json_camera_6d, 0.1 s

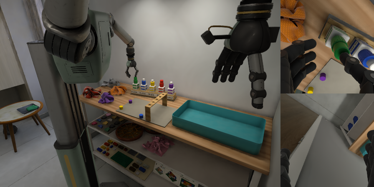R 234 -17 400, 5 91 41, 0 -41 91, 126, tips 0 -75 145, 23 74 147, 0 74 147, -23 74 147. L -75 -172 1579, 6 91 40, 100 -3 -9, 40, tips 0 31 147, 23 -27 147, 0 -27 147, -23 -26 146. Base. Camera 670, -5 -91 -41
{"right": {"position": [0.234, -0.017, 0.400], "rotation": [-0.999, 0.042, 0.017, -0.001, -0.408, 0.913], "gripper": 0.126, "thumb": [0.000, -0.075, 0.145], "index": [0.023, 0.074, 0.147], "middle": [0.000, 0.074, 0.147], "ring": [-0.023, 0.074, 0.147]}, "left": {"position": [-0.075, -0.172, 1.579], "rotation": [0.072, -0.407, 0.911, 0.996, -0.025, -0.090], "gripper": 0.040, "thumb": [0.000, 0.031, 0.147], "index": [0.023, -0.027, 0.147], "middle": [0.000, -0.027, 0.147], "ring": [-0.023, -0.026, 0.146]}, "base": [0.000, 0.000, 0.000]}

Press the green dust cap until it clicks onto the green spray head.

{"right": {"position": [0.234, -0.017, 0.400], "rotation": [-0.999, 0.043, 0.018, -0.001, -0.409, 0.912], "gripper": 0.126, "thumb": [0.000, -0.075, 0.145], "index": [0.023, 0.074, 0.147], "middle": [0.000, 0.074, 0.147], "ring": [-0.023, 0.074, 0.147]}, "left": {"position": [-0.060, -0.174, 1.578], "rotation": [0.072, -0.408, 0.910, 0.997, -0.006, -0.082], "gripper": 0.043, "thumb": [0.000, 0.033, 0.148], "index": [0.023, -0.027, 0.146], "middle": [0.000, -0.028, 0.147], "ring": [-0.023, -0.026, 0.146]}, "base": [0.000, 0.000, 0.000]}
